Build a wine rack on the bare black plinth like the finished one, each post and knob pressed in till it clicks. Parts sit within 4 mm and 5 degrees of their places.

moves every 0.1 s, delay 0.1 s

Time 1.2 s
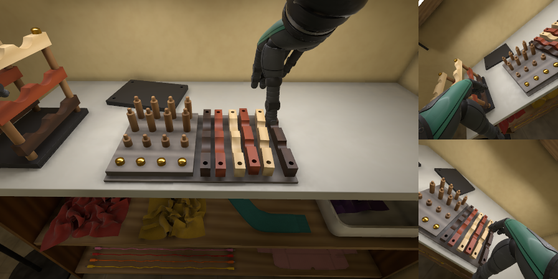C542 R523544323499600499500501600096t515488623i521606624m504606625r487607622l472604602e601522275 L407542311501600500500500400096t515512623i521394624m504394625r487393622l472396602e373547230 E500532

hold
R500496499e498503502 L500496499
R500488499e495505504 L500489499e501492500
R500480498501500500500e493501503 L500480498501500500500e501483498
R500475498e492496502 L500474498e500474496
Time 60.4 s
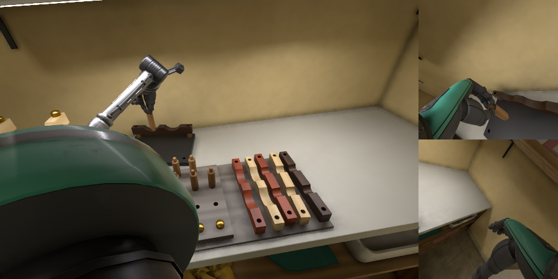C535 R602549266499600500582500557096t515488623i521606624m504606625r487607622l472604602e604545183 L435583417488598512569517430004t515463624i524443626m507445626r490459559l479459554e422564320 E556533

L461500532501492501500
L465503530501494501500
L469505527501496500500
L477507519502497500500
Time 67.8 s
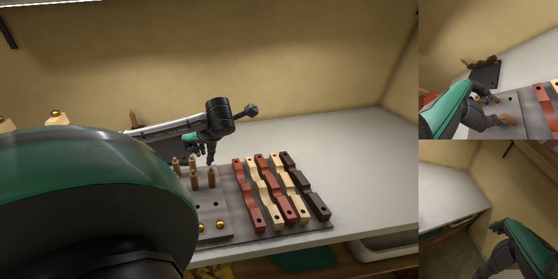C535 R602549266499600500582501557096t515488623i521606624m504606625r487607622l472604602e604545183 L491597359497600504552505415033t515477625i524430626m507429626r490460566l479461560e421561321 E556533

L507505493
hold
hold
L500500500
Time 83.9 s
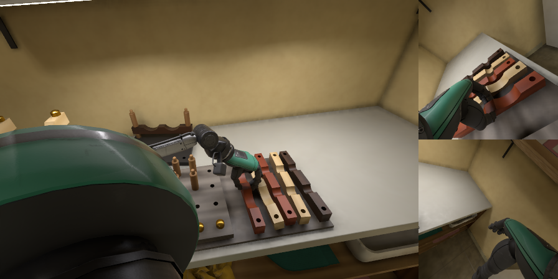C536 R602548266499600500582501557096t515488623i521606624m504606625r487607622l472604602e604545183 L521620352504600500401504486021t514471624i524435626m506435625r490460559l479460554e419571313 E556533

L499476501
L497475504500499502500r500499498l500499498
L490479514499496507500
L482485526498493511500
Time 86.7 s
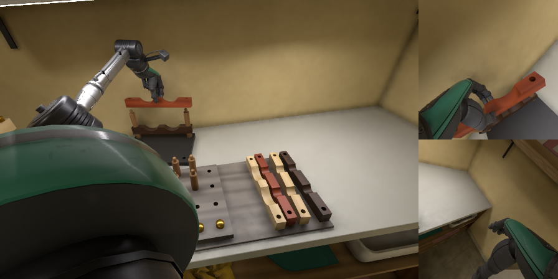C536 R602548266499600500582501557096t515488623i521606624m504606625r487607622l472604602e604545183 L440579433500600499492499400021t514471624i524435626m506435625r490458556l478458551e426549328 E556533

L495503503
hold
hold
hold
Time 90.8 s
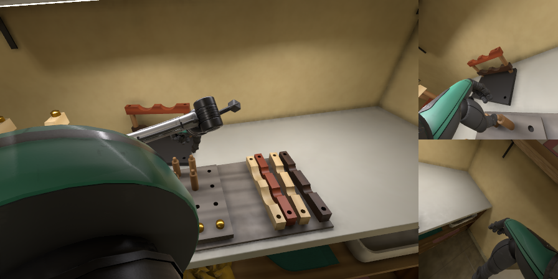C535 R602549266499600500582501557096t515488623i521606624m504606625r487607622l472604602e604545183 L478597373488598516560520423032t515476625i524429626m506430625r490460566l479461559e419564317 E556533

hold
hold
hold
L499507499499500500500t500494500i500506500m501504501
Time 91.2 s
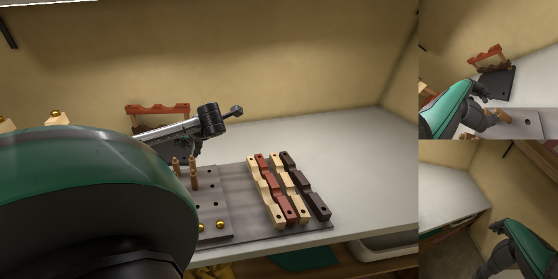C536 R602549266499600500582500557096t515488623i521606624m504606625r487607622l472604602e604545183 L479598372488598515560519422032t515476625i524429626m506430625r490460566l479461559e419564317 E556533

L498514499498500500500
L498515500i500506500m500505500
L500512500t500495500i500506500m500506500
L500508500t500496500i500506500m500506500
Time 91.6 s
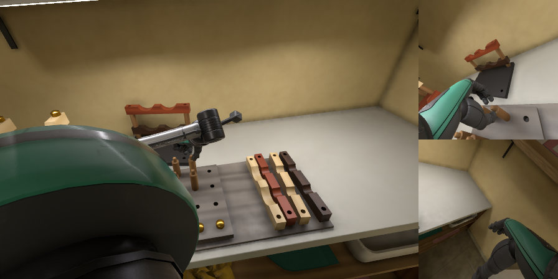C535 R602549266499600500582501557096t515488623i521606624m504606625r487607622l472604602e604545183 L478604372488598514560518422021t515471625i524436626m506434626r490460566l479461559e419565316 E556533

L500503500t500495500i500506500m500506500
Lt500495500i500506500m500506500
Lt500495500i500506500m500506500
Lt500495500i500507500m500506500
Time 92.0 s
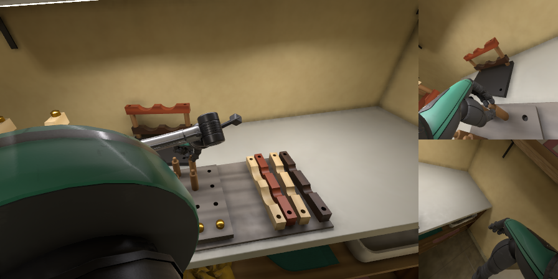C535 R602549266499600500582501557096t515488623i521606624m504606625r487607622l472604602e604545183 L478605372488598514560518422007t515465625i524443626m506443626r490460566l479461559e419566316 E556533

Lt500500499i499502499m500506499
Lt500495498i499504498m500502498
Lt501492497m500502498r500500497l500499498
L500501500l500500497
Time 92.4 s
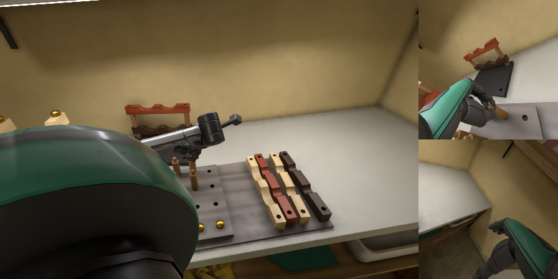C535 R602549266499600500582501557096t515488623i521606624m504606625r487607622l472604602e604545183 L478605371488598514560518422005t515465624i524446626m507445625r490460565l479461559e419566316 E556533

Lr500500497
Li499504499r500500497l501500498
L499500500
Lr500499497l500499498
hold
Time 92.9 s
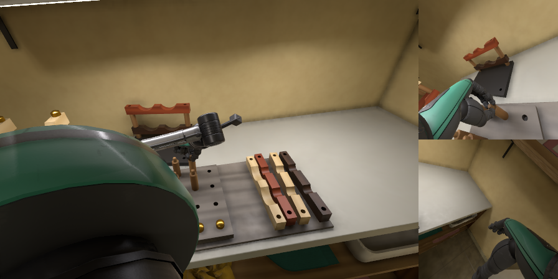C535 R602549266499600500582501557096t515488623i521606624m504606625r487607622l472604602e604545183 L478605372488598514560518422004t515464624i525445626m507445625r490460561l479461556e419566316 E556533

L500495499
L500487499
L500477500e501494504
L499468501e498481508
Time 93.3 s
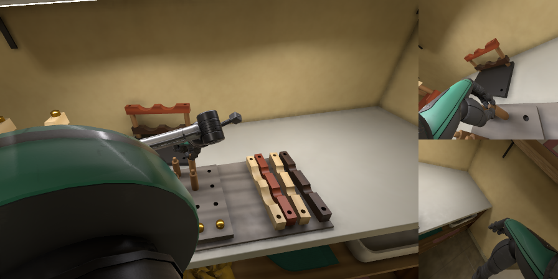C536 R602549266499600500582501557096t515488623i521606624m504606625r487607622l472604602e604545183 L478603371488598514560518422004t515464624i525445626m507445625r490459560l478460554e419566316 E556533

L494464508500499501500e496477508
L485465519500498501500e497487503
L476470530500498500500e497497498
L470477537500497500500e497501497
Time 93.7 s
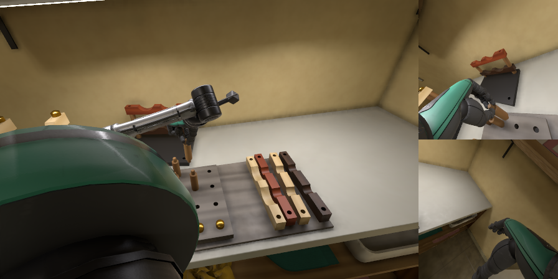C535 R602549266499600500582501557096t515488623i521606624m504606625r487607622l472604602e604545183 L474587377488598513561518423004t515464624i525445626m507445625r490459560l478460554e417559318 E556533

L468480539501497500500e499500499
L468481540501497500500e501497502
L468481540501496501500e503494505
L468480540501496501500e504491507
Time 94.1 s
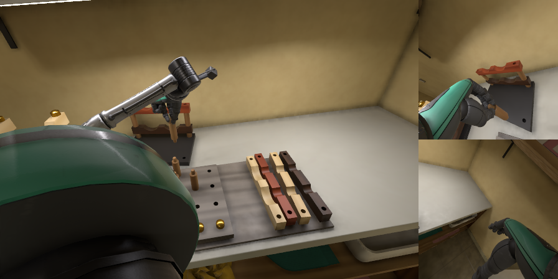C536 R602548266499600500582501557096t515488623i521606624m504606625r487607622l472604602e604545183 L461579392488599512565517426004t515464624i525445626m507445625r490459560l478460554e417559318 E556533

L467480539501496500500e505491508
L467480538501496500500e507490510
L466479536501496501500e507487510
L465478534502495501500e508484511
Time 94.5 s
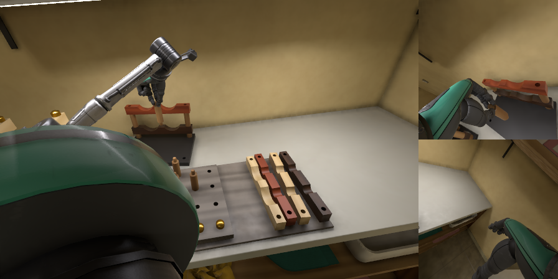C536 R602549266499600500582500557096t515488623i521606624m504606625r487607622l472604602e604545183 L445569411487599511570517430004t515464624i525445626m507445625r490459560l478460554e421553323 E556533

L465474531502495501500
L467467526502496501500
L466469524501496501500
L461480525501495501500
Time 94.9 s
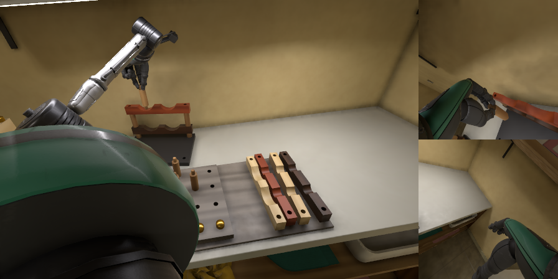C536 R602549266499600500582500557096t515488623i521606624m504606625r487607622l472604602e604545183 L432559422486598512573518435004t515464624i525445626m507445625r490459560l478460554e424547327 E556533

L459495527501495501500
L462508526501496501500
L472515520
L485518510501499501500
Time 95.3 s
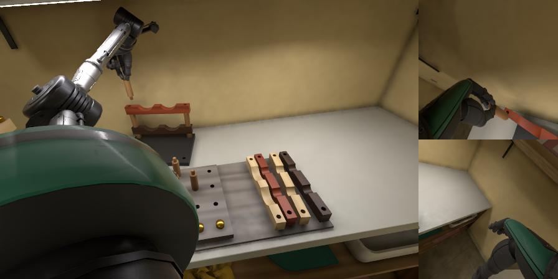C536 R602549266499600500582500557096t515488623i521606624m504606625r487607622l472604602e604545183 L413557434486598510578518440004t515464624i525445626m507445625r490459560l478460554e431537332 E556533

L494514504
hold
hold
Lt501494499i498505498r500499499l500499499
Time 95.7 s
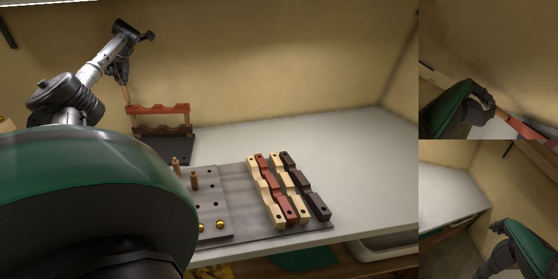C536 R602549266499600500582501557096t515488623i521606624m504606625r487607622l472604602e604545183 L410561436485598511578519440004t515464624i525446626m507445625r490459560l478460554e431538332 E556533

hold
L500501500
L499502499
L499502499
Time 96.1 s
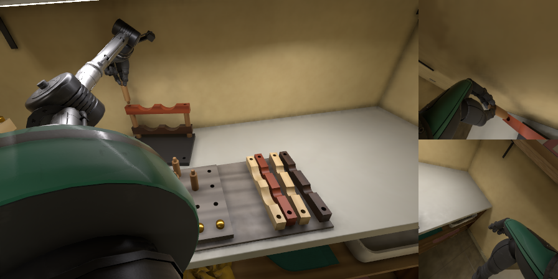C536 R602549266499600500582501557096t515488623i521606624m504606625r487607622l472604602e604545183 L410562436485598511578519440004t515464625i524446626m507445625r490458559l478459553e430538332 E556533

L500503499
L500504499
L500505500
L499505500
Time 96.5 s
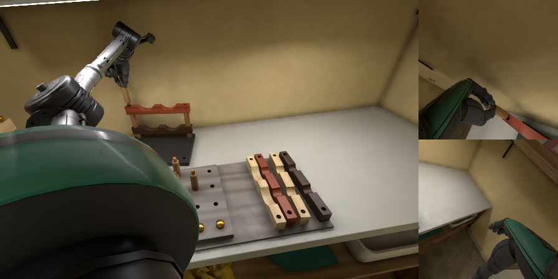C535 R602549266499600500582501557096t515488623i521606624m504606625r487607622l472604602e604545183 L410563435485598511578519440004t515464625i524446626m507445625r490458559l478459553e430539331 E556533

L498506500
L497507501
hold
hold
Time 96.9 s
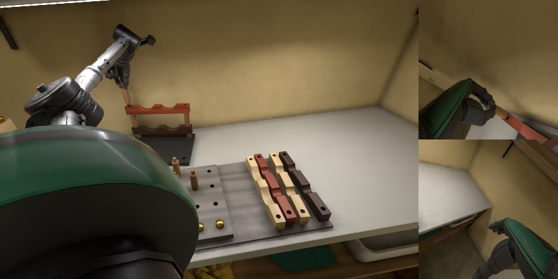C535 R602549266499600500582500557096t515488623i521606624m504606625r487607622l472604602e604545184 L410564436485598512578520440004t515464625i524446626m507445625r490458559l478459553e429539332 E556533

hold
L497502500
L498498500
L498496501
L499493500
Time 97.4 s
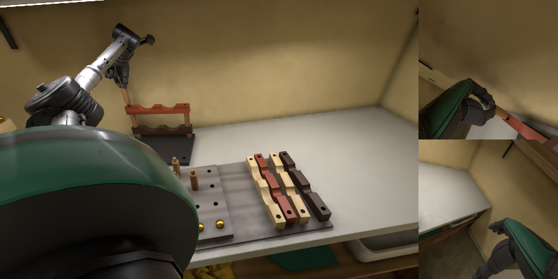C536 R602549266499600500582501557096t515488623i521606624m504606625r487607622l472604602e604545183 L410563436485598511578519440004t515464625i524446626m507445625r490458559l478459553e430539332 E556533

Lt502493498i499503499
hold
hold
hold
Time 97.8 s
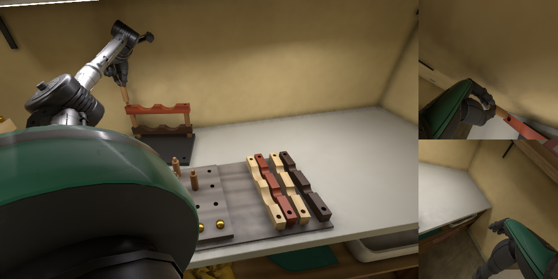C535 R602549266499600500582500557096t515488623i521606624m504606625r487607622l472604602e604545183 L409562435485598511578519440004t516464625i524445626m507445625r490458559l478459553e430538332 E556533

Li499504498l501501500
Li500503499m500501499
hold
Lt501494498l501501500
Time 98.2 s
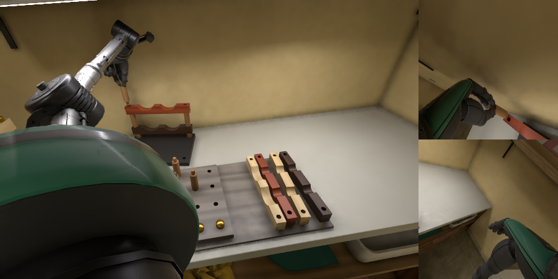C536 R602549266499600500582501557096t515488623i521606624m504606625r487607622l472604602e604545183 L409562435485598511578519440004t516464625i524445626m507445625r490458559l479460553e430538332 E556533

hold
hold
hold
L500499500
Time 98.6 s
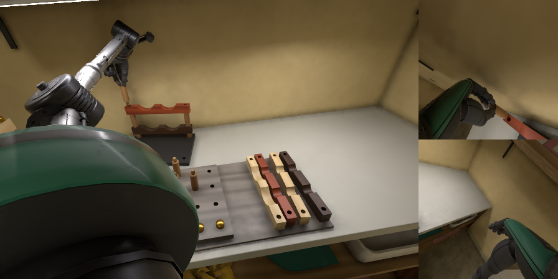C536 R602549266499600500582501557096t515488623i521606624m504606625r487607622l472604602e604545183 L409562436485598511578519440004t516463624i525445626m507444625r490458559l479461553e430538332 E556533

hold
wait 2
L503500498
L506501496
L505501497
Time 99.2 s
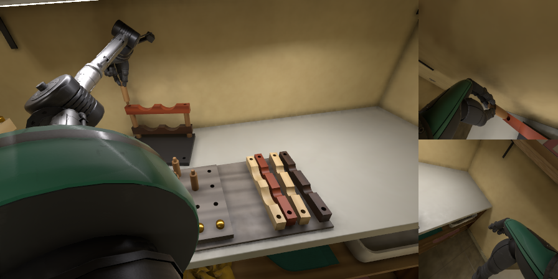C536 R602549266499600500582501557096t515488623i521606624m504606625r487607622l472604602e604545183 L410562435485598511578519440004t516463624i525445626m507444625r490458559l479461553e430539332 E556533

hold
hold
hold
L500501499
L500503499
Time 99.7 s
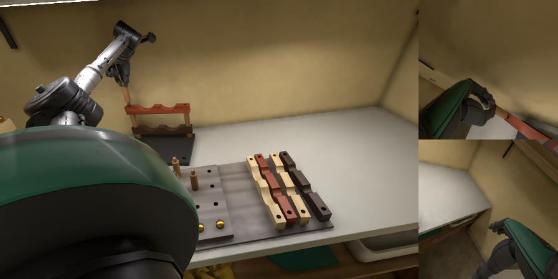C536 R602549266499600500582501557096t515488623i521606624m504606625r487607622l472604602e604545183 L411562435485598511578519440004t516463624i525445626m507444625r490458559l479461553e429540331 E556533

L500504500
L499505500
L497505501
L495505503
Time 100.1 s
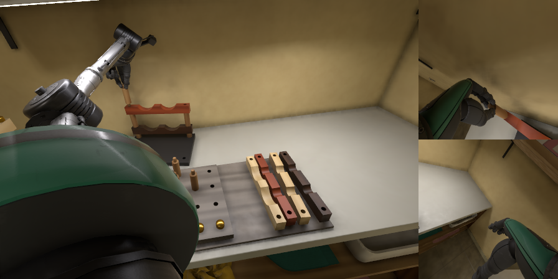C536 R602549266499600500582501557096t515488623i521606624m504606625r487607622l472604602e604545183 L411565435485598511578519440004t516463624i525445626m507444625r490458559l479461553e429540331 E556533

L496503502
hold
hold
hold
L500503500t499496499r500502507l500500506
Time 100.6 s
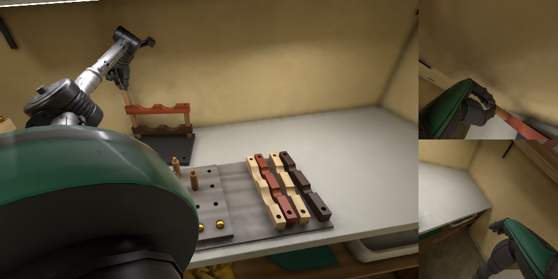C535 R602549266499600500582501557096t515488623i521606624m504606625r487607622l472604602e604545183 L410566435485598511578519440004t516463624i525445626m507444625r490458559l479461553e429540331 E556533

L500506500t500494498i498505498m499503499r500501504l500500504
L497511501r500500501l500499501
L495515501
L493517500t501496499r500500497l500500498
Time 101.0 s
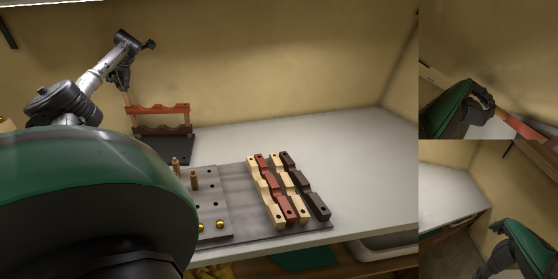C535 R602549266499600500582500557096t515488623i521606624m504606625r487607622l472604602e604545184 L410568436485598512578519440003t515462624i524445626m506444625r490459562l479460556e429541331 E556533

L492520501t501496499r500499498l500499498
L492521503
L491522503
hold
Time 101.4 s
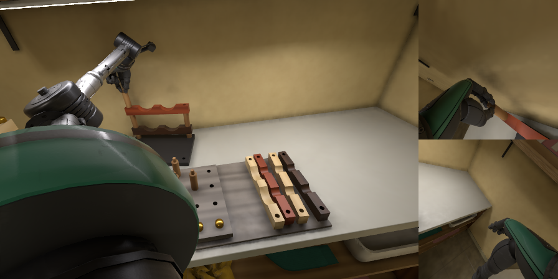C535 R602549266499600501582500557096t515488623i521606624m504606625r487607622l472604602e603545185 L409568437484598513577520440003t515461623i524444626m506443625r490458560l479459554e428541333 E556533

L492522502
hold
hold
L495514502
L497506501
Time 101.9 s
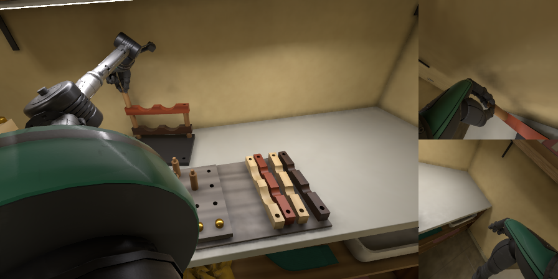C535 R602549266499600501582500557096t515488623i521606624m504606625r487607622l472604602e603545185 L409568437484598513577520440003t515461623i524444626m506443625r490458560l479459554e428541333 E556533

L499500502
L499496501
L500495499
hold
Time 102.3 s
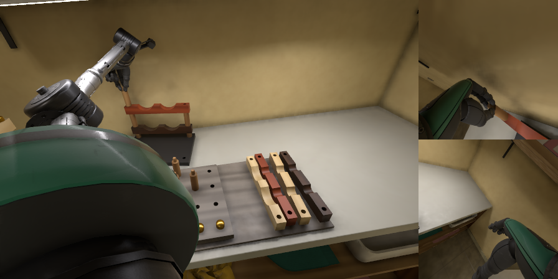C536 R602548266499600500582501557096t515488623i521606624m504606625r487607622l472604602e604545183 L410567435485598511578519440003t515463624i524446626m506444625r490458560l479459554e429541331 E556533

hold
hold
L499502500i499503499m500501499r500500499l500500499
Lt500498500i500501500m500501500
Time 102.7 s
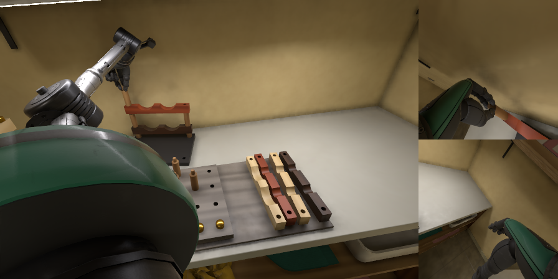C535 R602548266499600500582500557096t515488623i521606624m504606625r487607622l472604602e604545183 L410566435485598511578519440004t515463624i524446626m506444625r490458560l479459554e429541331 E556533

L500491500t500501500i500499500m500499500r500500501l500500501
L502478499501500500500r500500501l500500501
L509469492503500503500t500501500i500498500m500498500
L517469484504500506500t500507500i500491500m500493500r500500502l500500502
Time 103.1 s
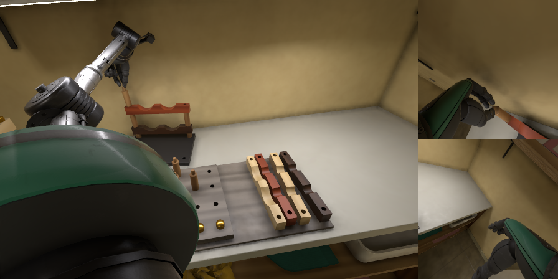C536 R602548266499600500582501557096t515488623i521606624m504606625r487607622l472604602e604545183 L411561435484598512578520441005t515464624i524445626m506443625r490458560l478459554e430539331 E556533

L526485476504499506500t500512500i500486500m500488500l501502503e485516489
L533505471503499504500t500511500i500488500m500488500
L535520469r499500502l501501503
L534527470499500498500l500500502
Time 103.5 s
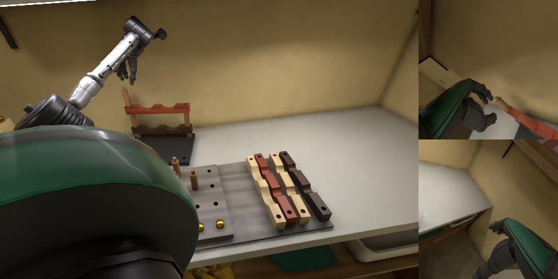C535 R602548266499600500582501557096t515488623i521606624m504606625r487607622l472604602e604545183 L423557425477596518576529442029t515475624i524431626m506431625r490458562l479461557e424546327 E556533

L532529468497500497500r500500502
L531527466497500497500l500500501
L530526463497500497500r500501501e491513488
L529525461497500497500r500501501e492510489
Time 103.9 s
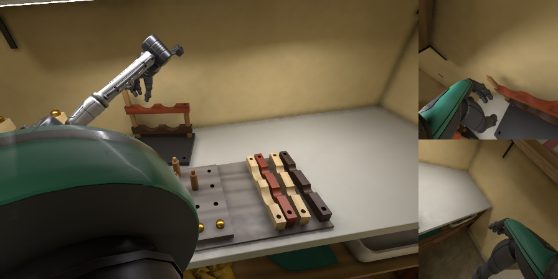C536 R602548266499600500582501557096t515488623i521606624m504606625r487607622l472604602e604545183 L437569411480597516577526442033t514477624i524430626m506429625r490458564l479461559e420554322 E556533

L528523459497500498500
L527522459497500498500r500501501
L527522459497500497500e492501491
L526522459497500497500e487481493
